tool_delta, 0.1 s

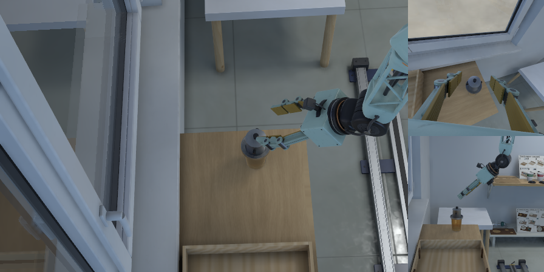R 73 1609 871, -65 70 31, 42 -1 91, 91. Camera 1870, -6 88 46, 100 7 0

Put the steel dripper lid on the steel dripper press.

R500500488500500500518
